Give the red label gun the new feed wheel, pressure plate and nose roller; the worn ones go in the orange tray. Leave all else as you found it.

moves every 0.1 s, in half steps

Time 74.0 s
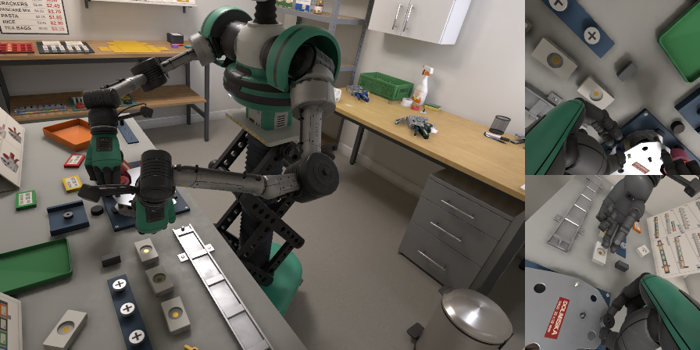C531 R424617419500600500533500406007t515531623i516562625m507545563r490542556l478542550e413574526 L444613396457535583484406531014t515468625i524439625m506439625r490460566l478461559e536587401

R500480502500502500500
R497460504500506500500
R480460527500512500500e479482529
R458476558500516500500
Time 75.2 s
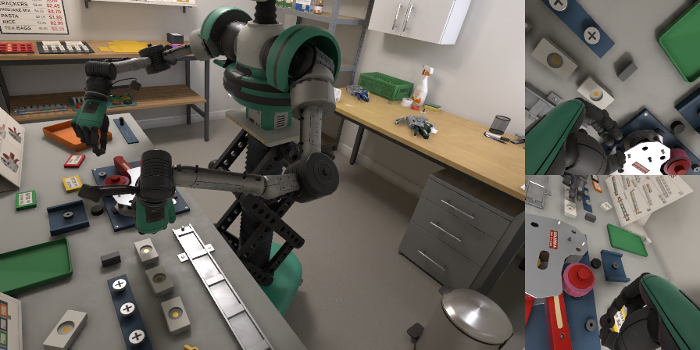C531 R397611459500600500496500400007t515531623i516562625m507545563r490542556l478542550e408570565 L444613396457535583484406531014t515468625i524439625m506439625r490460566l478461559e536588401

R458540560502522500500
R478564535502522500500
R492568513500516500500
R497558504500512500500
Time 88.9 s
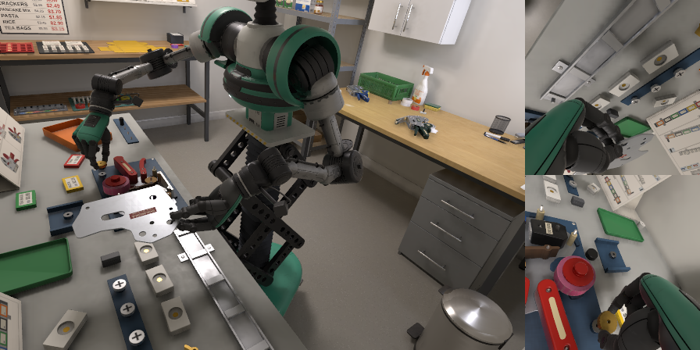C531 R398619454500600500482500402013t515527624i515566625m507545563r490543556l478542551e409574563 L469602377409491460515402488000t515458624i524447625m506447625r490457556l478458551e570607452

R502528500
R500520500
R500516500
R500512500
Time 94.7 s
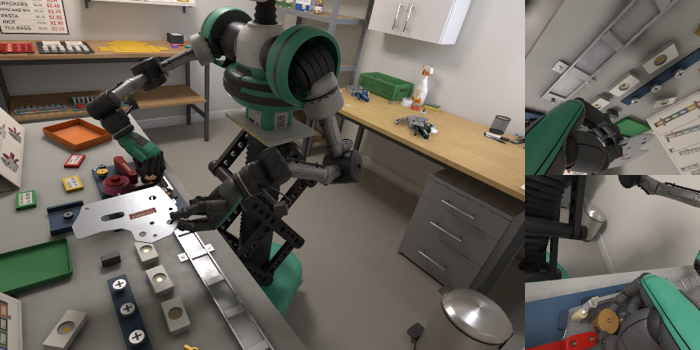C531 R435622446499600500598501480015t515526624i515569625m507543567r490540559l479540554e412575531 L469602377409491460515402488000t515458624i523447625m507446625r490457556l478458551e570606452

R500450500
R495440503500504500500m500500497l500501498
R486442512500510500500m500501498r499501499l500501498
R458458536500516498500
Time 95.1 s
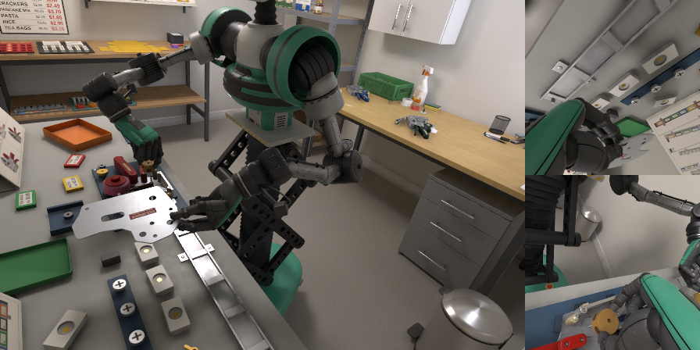C531 R434611448499600500597501476015t515526624i515569625m507544564r490541557l478541551e410572533 L469602377409491460515402488000t515458624i523447625m507446625r490457556l478458551e570606452

R430480562500522498500
R411496575500524500500i502487497m500501499r500501499e480490590
R409500577500524500500t501512497e486486589
R409498575500522500500r500501499
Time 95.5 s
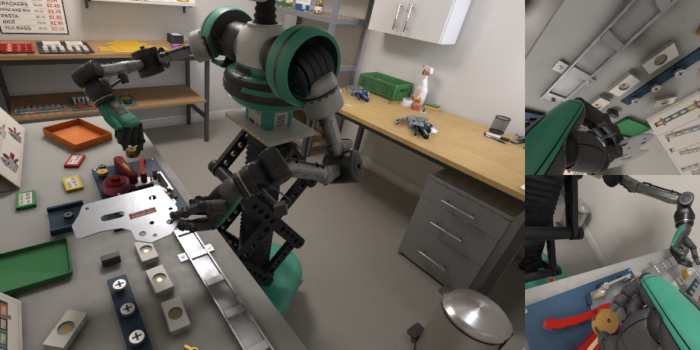C531 R416610463500600500592500460016t515526624i516569625m507545563r490542556l478541551e406569549 L469602377409491460515402488000t515458624i523447625m507446625r490457556l478458551e570606452

R409498575500522500500
R409500575500524500500
R409500577500524500500
R409498577502522500500
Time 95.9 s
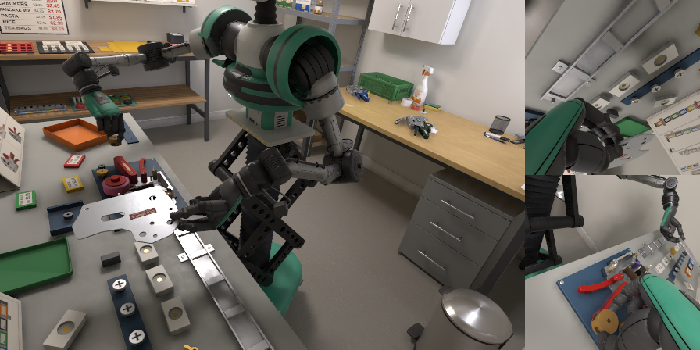C531 R398610478500600499584500446016t515526624i516569625m507545563r490543556l478541551e407567565 L469602377409491460515402488000t515458624i523447625m507446625r490457556l478458551e570606453

R409498577502522500500
R409498575500524500500e505478547
R409500575500524500500
R409498577502524502500
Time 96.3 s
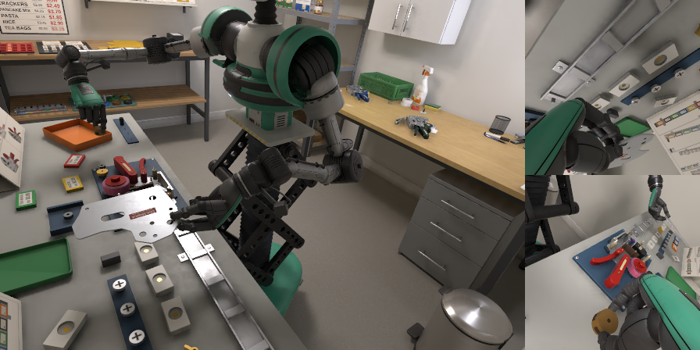C531 R379610494500600499574499433016t515526624i516569625m507545563r490543556l478541551e408564574 L469602377409491460515402488000t515458624i523447625m507446625r490457556l478458551e570606453

R411498577502522502500
R411498577500522502500
R414502571500522500500
R432518556502522500500
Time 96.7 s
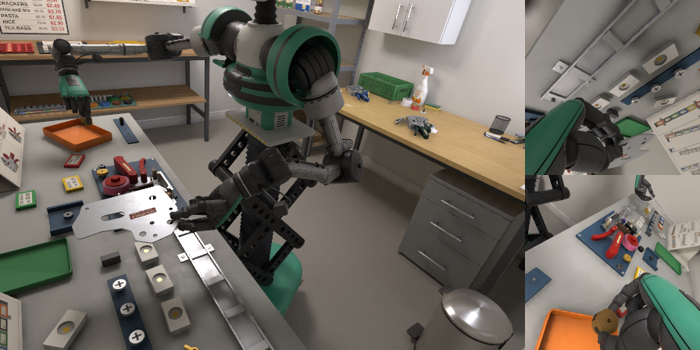C531 R362610509500600499562499422016t515526624i516569625m507545563r490543556l478541551e409562578 L469602377409491460515402488000t515458624i523447625m507446625r490457556l478458551e570606453

R456532536502518502500
R479526517502510502500
hold
R500500500
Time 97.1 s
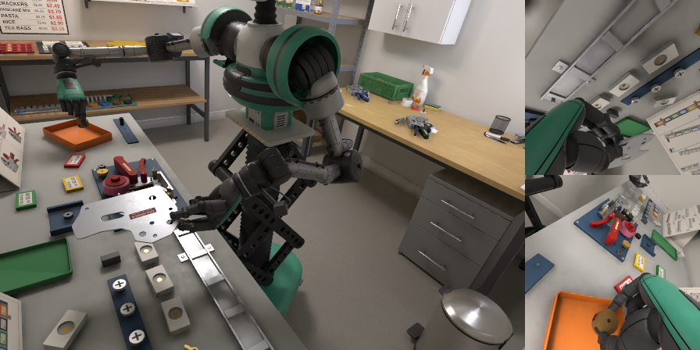C531 R358614512500600500557500418016t515526624i516569625m507545563r490543556l478541551e409563578 L469602377409491460515402488000t515458624i523447625m507446625r490457556l478458551e570606453

R502500500
R502504500
R500522502
R498540502
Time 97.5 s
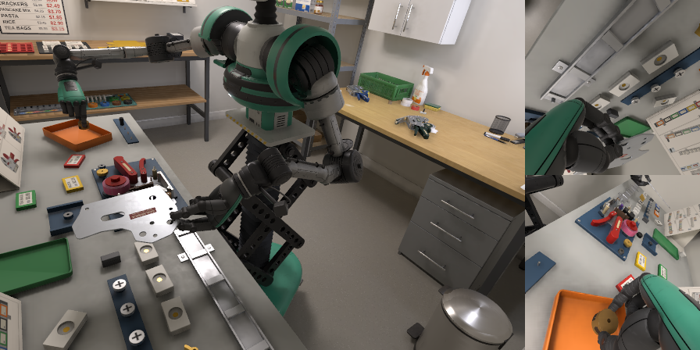C531 R358617512500600500557500418016t515526624i516569625m507545563r490543556l478541551e409563577 L469602377409491460515402488000t515458624i523447625m507446625r490457556l478458551e570606453

R498548502e501510494
R498544502
R500536502
R500526502
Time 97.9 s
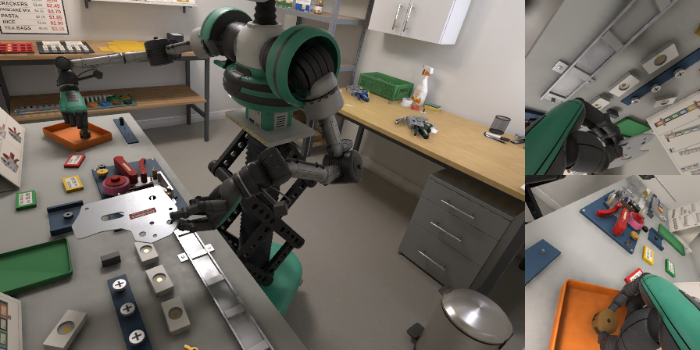C531 R357625513500600500557500418016t515526624i516569625m507545563r490543556l478541551e409565576 L469602377409491460515402488000t515458624i523447625m507446625r490457556l478458551e570607452

R500514502t502513497i501487497
hold
Li496518491
hold
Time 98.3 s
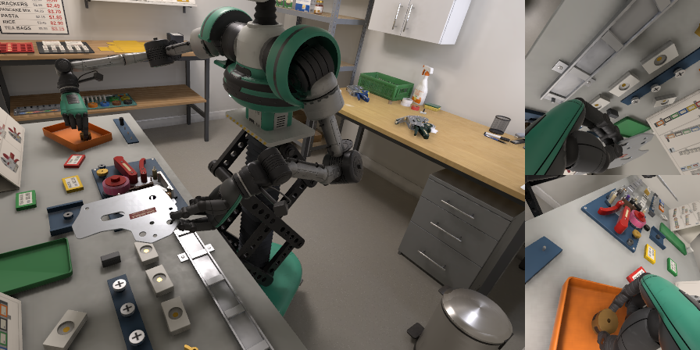C531 R357627513500600500557500418016t515526624i515569625m507545563r490543556l478541551e409566575 L469602377409491460515402488000t515458624i522447625m507447625r490457556l478458551e570607452

hold
hold
hold
R500498500
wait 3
R500498500t501506499i501493499
R500496500t499500500i500499500
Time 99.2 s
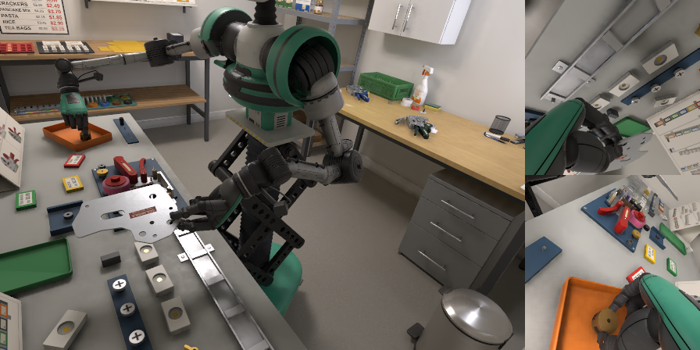C531 R357627513500600500557500418017t516525624i515569626m507545563r490543556l478541551e409566575 L469602377409491460515402488000t515458624i522447625m506447625r490457556l478458551e570607452

Rt500499500i500501500
R502496500t500499500i500502500
R502494500t500498500i500502500
R500490500t500497500i500502500
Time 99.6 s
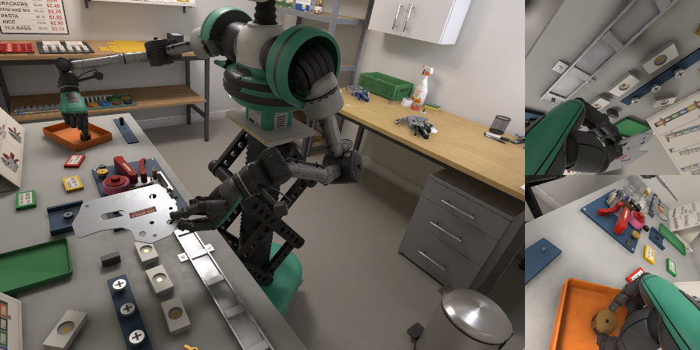C531 R357626513500600500557500418020t515523624i515572626m507545563r490543556l478541551e409566576 L469602377409491460515402488000t515458624i522447625m506447625r490457556l478458551e570607452

R500484500t500496500i500503500m500500501r500500501l500500501
R500476500m500499505r500500503l500500503
R502462500m500498507r500499503l500499503
R502452500t500499500m500498508r500498506l501498505
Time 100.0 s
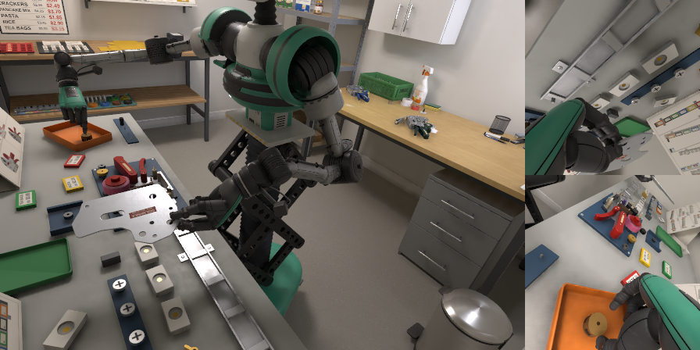C531 R357620513500600500557500418024t515520624i515574626m507543569r490542559l478541554e409564577 L469602377409491460515402488000t515458624i522447625m506447625r490457556l478458551e570607452

R500464498m499500506l500499503
R500484500r500500504l500500503
Rm500501502r500500502l500500502
Rr500500502
Rm500500501l501500501
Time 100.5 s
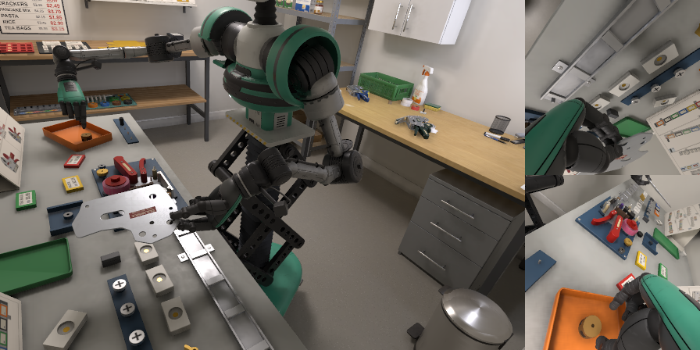C531 R357617513500600500557500418025t515520624i515575626m506544574r490541565l478540558e409563577 L469602377409491460515402488000t515458624i522447625m506447625r490457556l478458551e570607452

Rr500500502l501500501
R507484491t500506500i500493500l501499501
R522458477498498500500t500511500i500488500
R543450456t500504499i500495499r500500499
R567470436500496500500t500509498i501491498m500500498r500500498l500500498e503494509
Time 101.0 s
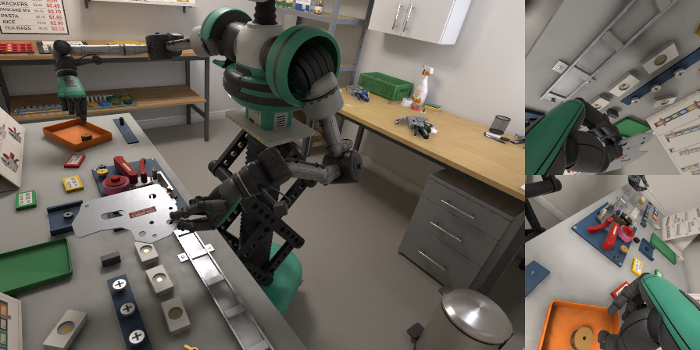C531 R360611510499600499558500418013t515527624i515566626m506543574r490540566l479539559e409562579 L469602377409491460515402488000t515458624i522447625m506447625r490457556l478458551e570607452

R581492422t500503500i500497500m500500501r500499500l500500501e500502500
R584500416500496498500t500501501m500500501r500500501l500500501e499508492
R584502416498496498500i500502501e497512483
R584500416498496500500t500504499i500495499m500500499r500500499l500500499
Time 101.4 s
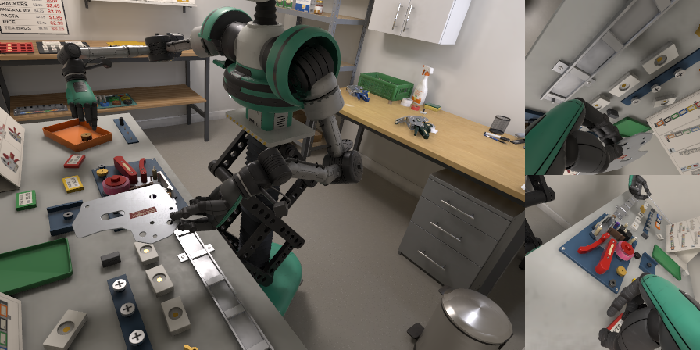C531 R378609492500600500560500420009t515529624i515563626m506543574r490540566l479539560e409563577 L469602377409491460515402488000t515458624i522447625m506447625r490457556l478458551e570607452

R586500416498496500500t500502500i500499500m500501500r500500499l500501500 Lt508456471
R586500416m500500501r499500500l501500500
R586502418500496500500m500500501r500500501l500500501
R586502418500496500500
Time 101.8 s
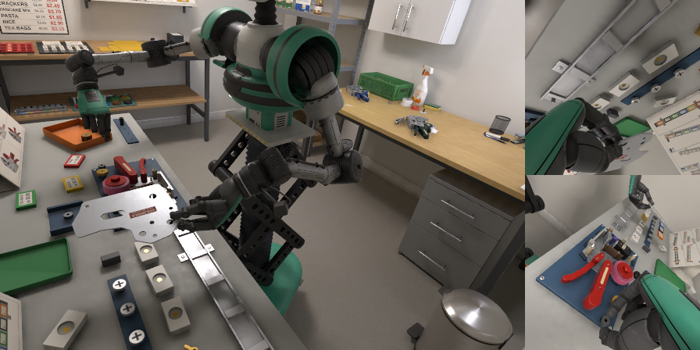C531 R395609475499600500562501421006t515531624i516562626m506544575r490540566l479539560e408566570 L469602377409491460515402488000t515458624i522447625m506447625r490457556l478458551e570607452

R584500416e495514444
R584498416498496500500e495510441
R584500418e496508433
R586502418500496500500
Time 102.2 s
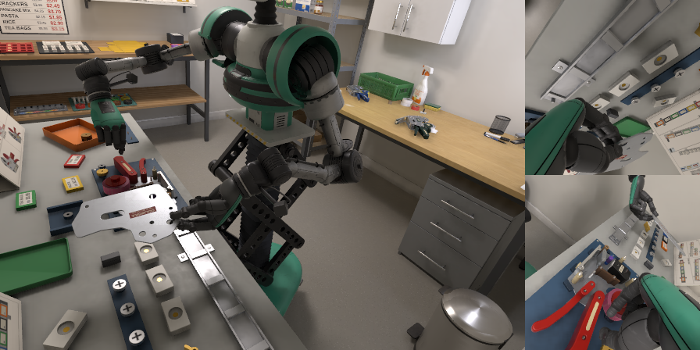C531 R412610458499600500564500423007t515531624i516562626m506544575r490540566l478539560e406569557 L469602377409491460515402488000t515458624i522447625m506447625r490457556l478458551e570606452

R586500418
R586500418498496500500
R574508429498496500500
R553524448
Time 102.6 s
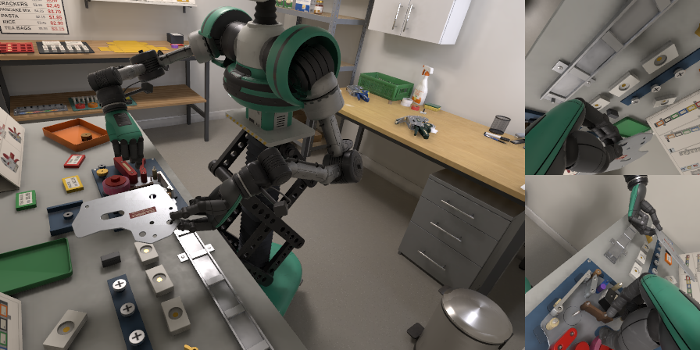C531 R427610443500600500566500425007t515531624i516562626m506544575r490540566l478539560e408571541 L469602377409491459515402488000t515458624i522447625m506447625r490457556l478458551e570606453

R531528470
R514516488
R504504499
hold
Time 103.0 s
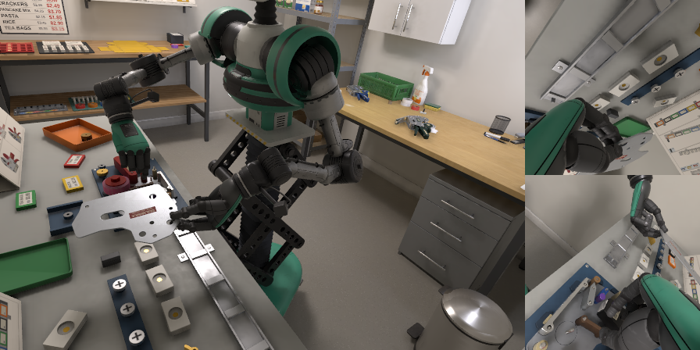C531 R433614437500600500566500425007t515531624i516562626m506544575r490540566l478539560e409573537 L469602377409491460515402488000t515458624i522447625m506447625r490457556l478458551e570606453

R498500502500498500500
hold
hold
hold
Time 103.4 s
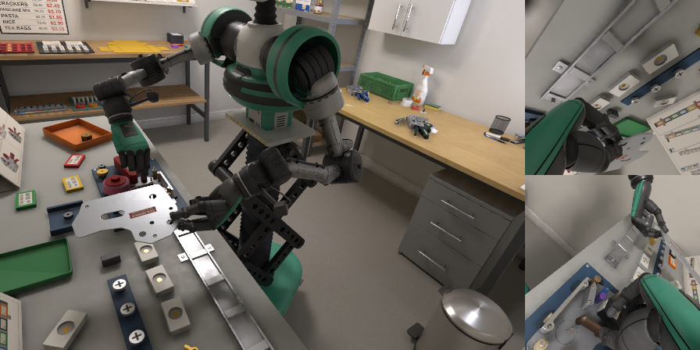C531 R433614437500600500567500425007t515531624i516562626m506544575r490540566l478539560e409573537 L469602377409491460515402488000t515458624i522447625m506447625r490457556l478458551e570606452

R500520502
R501540504
R501546504e505512505
R500536502
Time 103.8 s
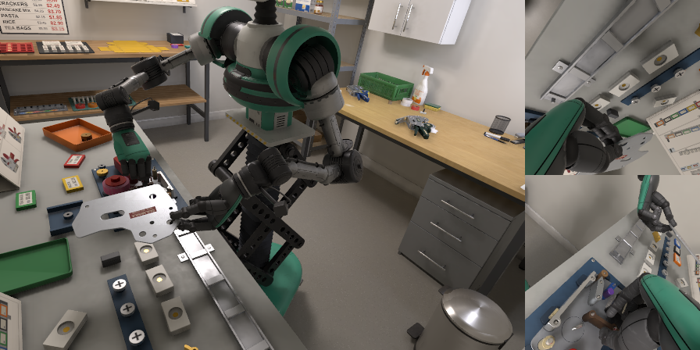C531 R433621438500600500566500425007t515531624i516562626m506544575r490540566l478539560e410575538 L469602377409491460515402488000t515458624i522447625m506447625r490457556l478458551e570606452

R500526500
R502520498
R502510498
Lt507457471i498518491m498523486
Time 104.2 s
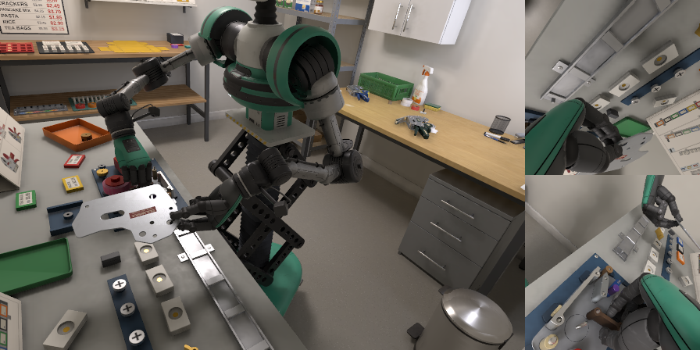C531 R433624437500600500566500425007t515531624i516562626m506544575r490540566l478539560e411577538 L469602377409491460515402488000t515458624i522447625m506447625r490457556l478458551e570606453

hold
hold
Rt500505500i500495500 Li498520490m499522487
hold
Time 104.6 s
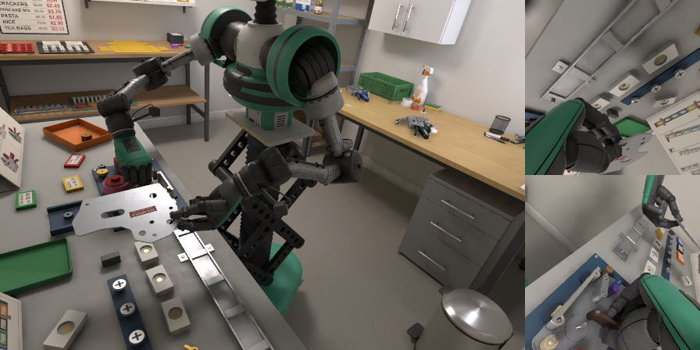C531 R433624437500600500566500425005t515532624i516561626m506544575r490540566l478539560e411577538 L469602377409491460515402488000t514458624i522447625m506447625r490457556l478458551e570606453

Rt500505500i501494500 Li498518491
Rt500505500i501494500 Lt507456471i496513494m499522486
Rt500505500i501494500
Rt500505500i500499499 Li497517492
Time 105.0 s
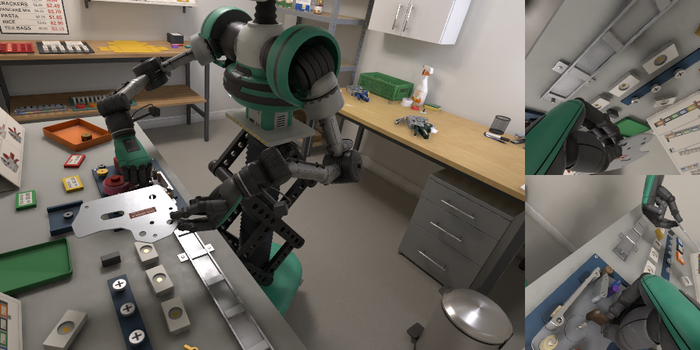C531 R433624437500600500566500425000t515538625i516555627m506544575r490540566l478539560e411577538 L469602377409491460515402488000t514458624i523447625m506446625r490457556l478458551e570606453

R500498500t500504499i501493498m500500499
R500496500t501509496i502488495m500500497r500500498l501500498 Li496515493
R500490500t501515494i503482493r500500497l501500497
R500486500t501516494i503482493m500500497r500500497 Li497517491
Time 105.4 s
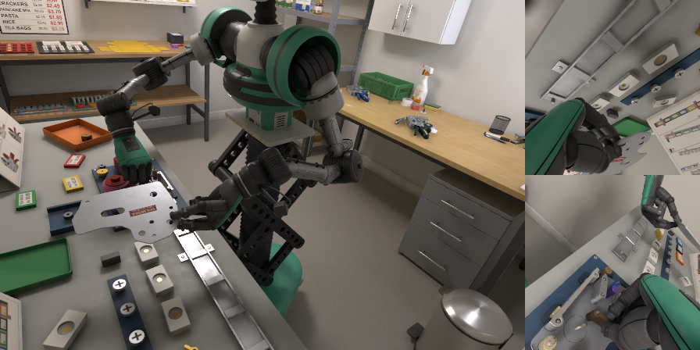C531 R433624437500600500567500425000t515539624i516554626m506544572r490540565l479539558e411577538 L469602377409491460515402488000t514458624i519446625m506447625r490457556l478458551e570606453

R500474500m500500497r500500497l501500497 Li499522489
R500458500m500500497r500500497 Lt507457471i498520490
R498444502t502516494m500500497r500500497l500500498 Li496512495
R497440504m500500497r500500497l500500498 Li497514494
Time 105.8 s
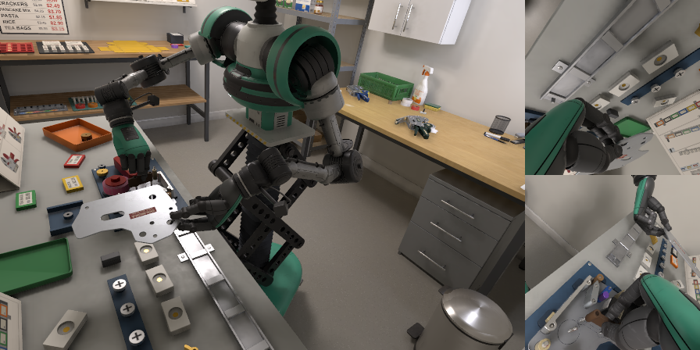C531 R433616437500600500566500425000t515539624i516554626m506544569r490540561l479539555e410574537 L469602377409491460515402488000t515458624i523447625m506447625r490457556l478458551e570606453

R478450521 Li497516492
R452472549500502500500m500500497r500501497l500501498 Li496514493
R428490572500504500500 Li494510496
R421498581m500500497l500501498e487486581 Lt508456471i494507497m499524486
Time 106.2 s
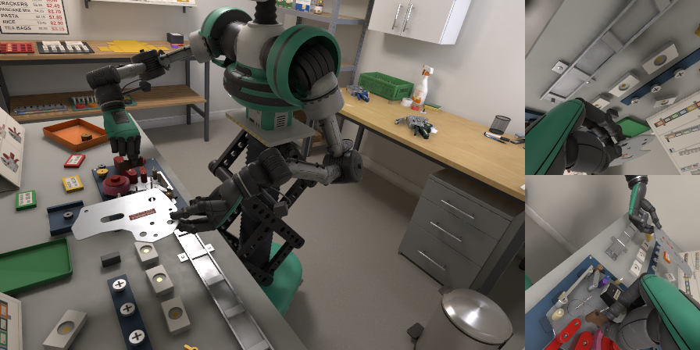C531 R423610448499600499565500424000t515539624i516554626m506544565r490541557l479540553e407571546 L469602377409491460515402488000t514457624i525446625m506446625r490457556l478458551e570606452

R418498582500502500500 Li494511495
R419498580500504500500m500501498r499501499l500501499 Lt508458472i495517492m499523486
R421500581
R421498581502504500500
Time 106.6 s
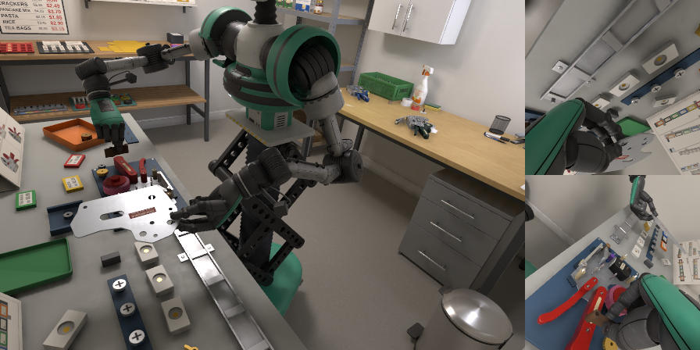C531 R406610464499600499564500423000t515539624i516554626m506545563r490541557l478541551e407569562 L469602377409491460515402488000t514457624i527447625m506446626r490457556l478458551e570606453

R419498580r500502499 Li494515493
R419498580
R418498582500502498500
R419498580500504500500e505478543
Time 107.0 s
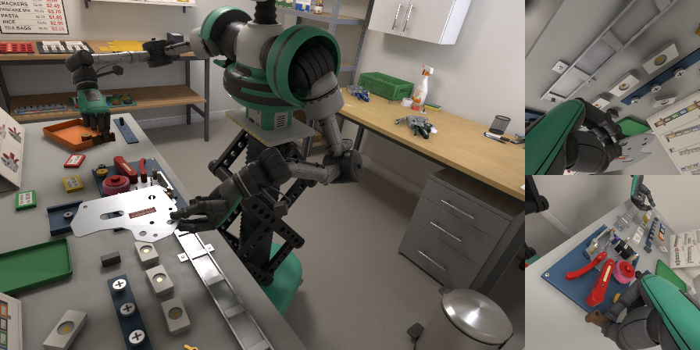C531 R392610479500600499563500422000t515539624i516554626m506545563r490543556l478541551e408566573 L469602377409491460515402488000t514457624i526446625m506446626r490457556l478458551e570606453

R419498580502504500500
R421498581502504500500
R421498581
R420498583500504500500 Lt508458471i494516492
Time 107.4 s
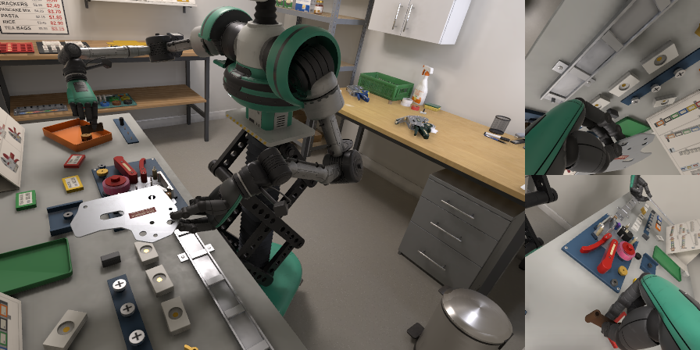C531 R374610498500600499560500420000t515539624i516554626m506545563r490543556l478541551e409563579 L469602377409491460515402488000t514457624i526446625m506446626r490457556l478458551e570606452

R421498581
R421498581502504502500
R421498581 Lt509457471i492512494
R421498581502502500500e489484482
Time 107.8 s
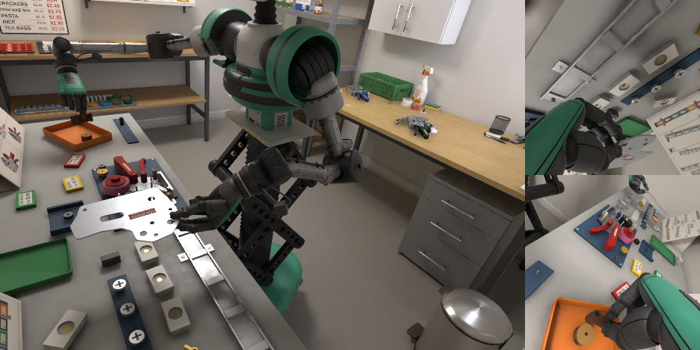C531 R357610514500600499558499419000t515539624i516554626m506545563r490543556l478541551e409561579 L469602377409491460515402488000t514457624i525446625m506446626r490457556l478458551e570606452

R430506570502502500500 Li493515493
R448522550502504502500 Lt509458472i496520490
R471526528 Li497523488
R490516513
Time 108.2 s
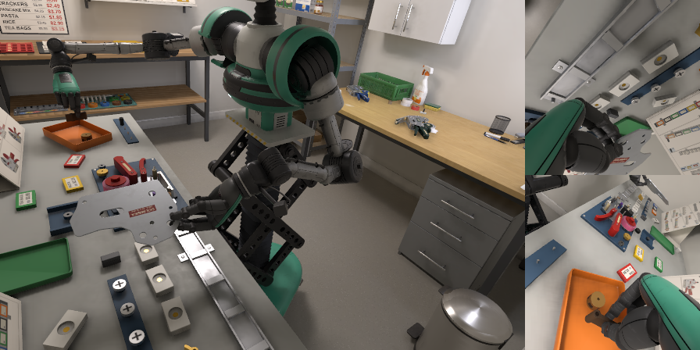C531 R348613523500600499557500418000t515539624i516554626m506545563r490543556l478541551e407560575 L469602377409491460515402488000t516457624i522445625m506447625r490457556l478458551e570607452

Li496522489m499521487
Li495519491
hold
R498510500
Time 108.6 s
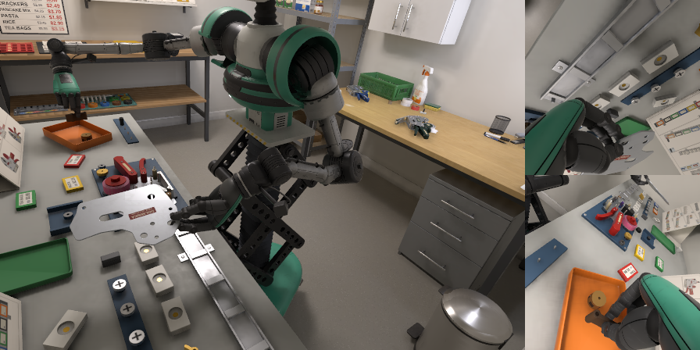C531 R348614524499600500557500418000t515539624i516554626m506545563r490543556l478541551e407560575 L469602377409491460515402488000t516457624i526446625m506447625r490457556l478458551e570607452

R498532500
R498546500
R498548500
R498540500
